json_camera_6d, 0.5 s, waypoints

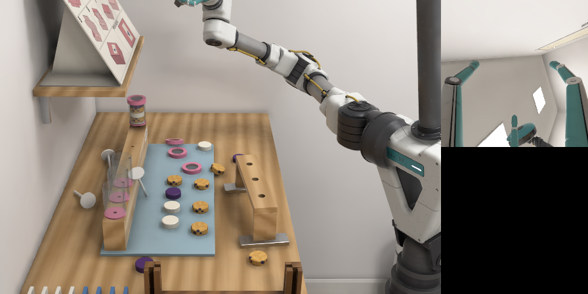R -70 -443 1467, -21 -19 -96, 72 63 -28, 175, tips 0 -96 200, 83 48 200, -83 48 200. Base. Camera 868, 1 -90 -43
{"arm": {"position": [-0.070, -0.443, 1.467], "rotation": [-0.661, 0.750, -0.005, 0.720, 0.633, -0.284], "gripper": 0.175, "thumb": [0.000, -0.096, 0.200], "index": [0.083, 0.048, 0.200], "middle": [-0.083, 0.048, 0.200]}, "base": [0.000, 0.000, 0.000]}

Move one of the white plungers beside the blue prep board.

{"arm": {"position": [0.059, -0.224, 1.373], "rotation": [-0.616, 0.787, 0.027, 0.676, 0.511, 0.530], "gripper": 0.175, "thumb": [0.000, -0.096, 0.200], "index": [0.083, 0.048, 0.200], "middle": [-0.083, 0.048, 0.200]}, "base": [0.000, 0.000, 0.000]}
